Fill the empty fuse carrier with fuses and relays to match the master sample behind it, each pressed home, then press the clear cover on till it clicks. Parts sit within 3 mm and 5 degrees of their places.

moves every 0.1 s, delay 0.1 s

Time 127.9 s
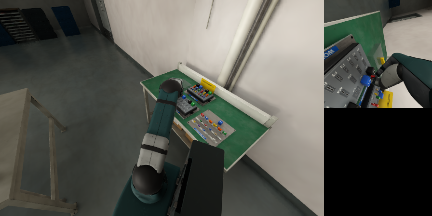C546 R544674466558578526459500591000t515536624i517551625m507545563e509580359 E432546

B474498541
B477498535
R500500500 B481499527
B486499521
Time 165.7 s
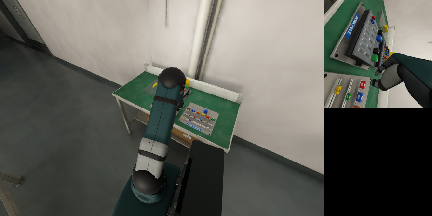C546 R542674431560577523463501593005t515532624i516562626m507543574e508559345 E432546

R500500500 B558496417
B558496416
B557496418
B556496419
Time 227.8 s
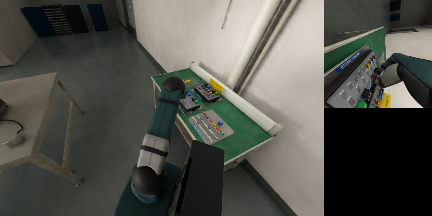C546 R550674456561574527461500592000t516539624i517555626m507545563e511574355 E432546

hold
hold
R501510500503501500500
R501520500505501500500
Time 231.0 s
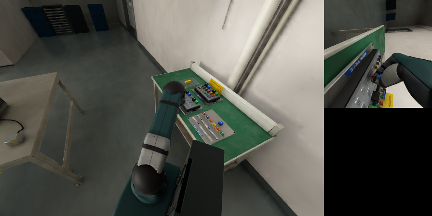C546 R551684457563571531462493592000t516540624i517554625m507545564e513581358 E432546

R500506498m500500499
R500507498
hold
Rt505518493
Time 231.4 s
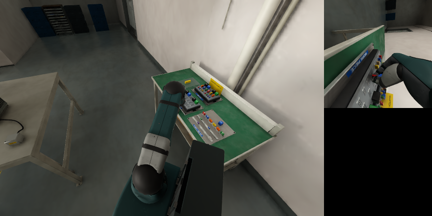C546 R551685457563571532462492592000t515541623i518555626m507545563e513582359 E432546

hold
hold
hold
R501508497t505520491i503475488
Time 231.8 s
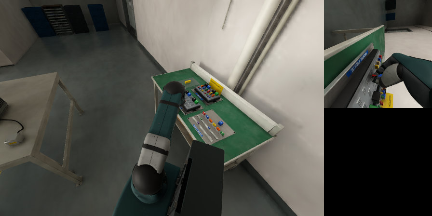C546 R551685457563571532462492592000t515541624i518555625m507545563e513582359 E432546

R502509496t505521491
R501510496
R501511496
R501512496
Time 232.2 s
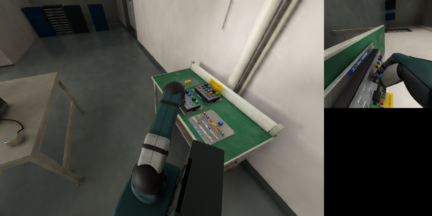C546 R551685456563571532462492592000t515541623i517556626m507545563e513582359 E432546

R501513496
hold
R502510496t503521491
hold
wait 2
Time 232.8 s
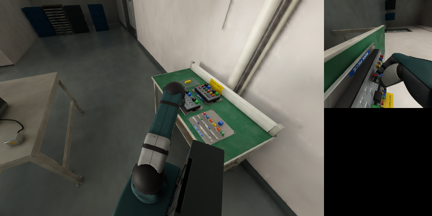C546 R551686456563571532462491592000t514542623i516556626m507545563e513582359 E432546

R501505498t502511496i502486495
R500500500t500499500i500499500
R500499500t500498500i500502500
Rt500497500i500503500
R500497500
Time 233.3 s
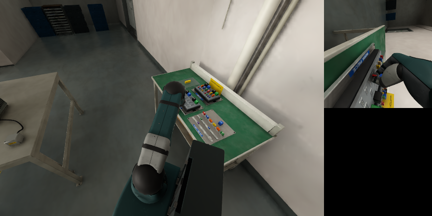C546 R551686456563572531462493592000t514540624i516558626m507545563e513582358 E432546

R500495500
R501493498
R502493497t501498500m500500502
R502495496500500500500
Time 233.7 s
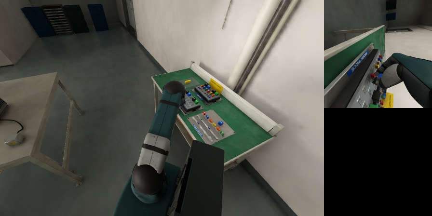C546 R551684456563572531462493592000t514539624i516560626m507545563e513580357 E432546

R502499495i500499499
R502503496500500500500t501498500m500498505
R502506498t501498501m500499504
R501507499500500500500
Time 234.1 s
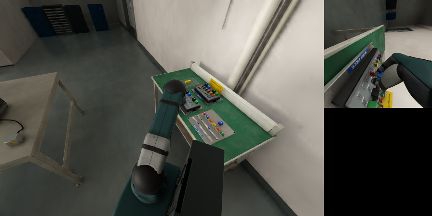C546 R552684454563571531463493593001t515536623i516560626m507544567e513579357 E432546

R501508498m500500502
Ri500498500m500500502
hold
Ri501496500m500500502
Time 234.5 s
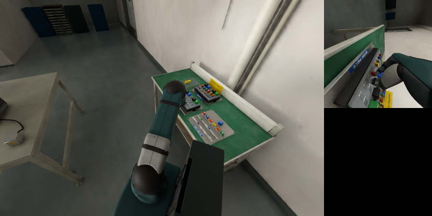C546 R552684454563571531463492593002t515535624i515561626m507544570e513580358 E432546

Rm500500502
Rm500500502
Ri501496499m500500502
R501506499
R500501499i501495499
R499495499t500497500i501498499
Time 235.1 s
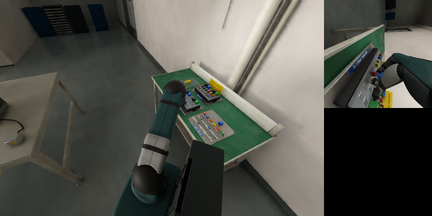C546 R552684454563571531463492592002t515535624i515560626m507544573e513579357 E432546

R499486498i501499498m499500501
R497479495499500501500i500500498
R491478485497500501500i499503500
R485482474495499502500i499503501m500500501
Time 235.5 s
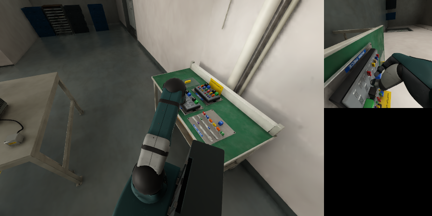C546 R550678452562572530463493593004t515532624i516559624m506544574e511572354 E432546

R481489467495499502500
R480496464495499502500
R483499468496499502500i500501500
R487500474496500502500
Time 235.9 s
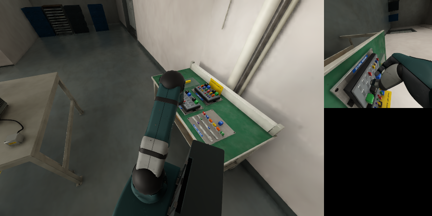C546 R542674438560576526461499592005t515532624i516561625m506544574e508561347 E432546

R492500485
hold
R500501500
hold
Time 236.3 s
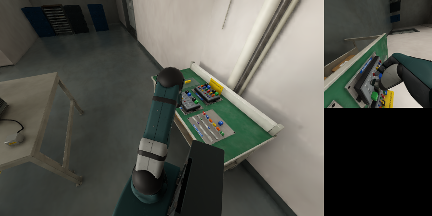C546 R539674432559577524461501592005t515532624i516561625m506544574e507559345 E432546

hold
hold
R501500500
hold
hold
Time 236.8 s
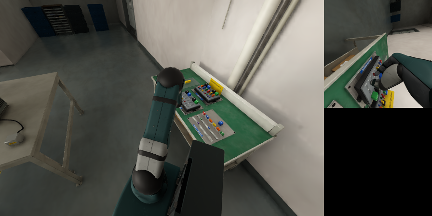C546 R539674432559577524461501592005t515532624i516561625m506544574e507559345 E432546

hold
B501500498
B505500494
B511500489
B517500486
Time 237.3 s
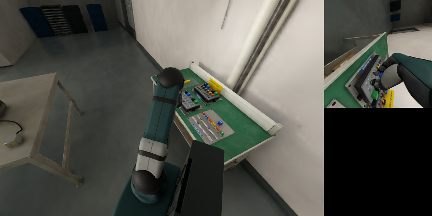C546 R539674432559577524461501592005t515532624i516561625m506544574e506559346 E432546

B522500483
B527500478
R501500499 B533500473
B538500468
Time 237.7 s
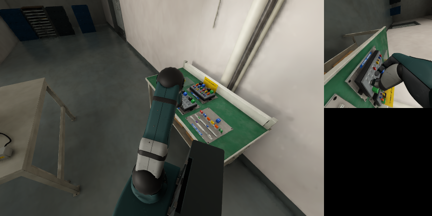C546 R539674432559577524461501592005t515532624i516561625m506544574e506559346 E432546

B542500462
B547499455
B551499448
R500501500 B554499443
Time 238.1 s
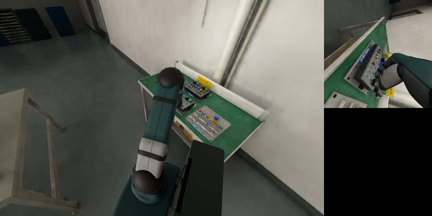C546 R539674432559577524461501592005t515532624i516561625m506544574e505559346 E432546

B558498438
R501500500 B562498432
B564497429
B566497425
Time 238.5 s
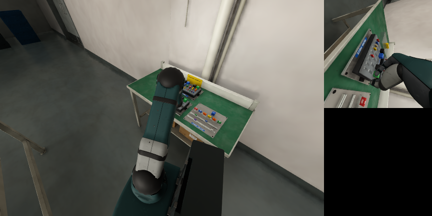C546 R540674432559577524461501592005t515532624i516561625m506544574e506559346 E432546

B568496423
B570496420
B571495419
B572495418
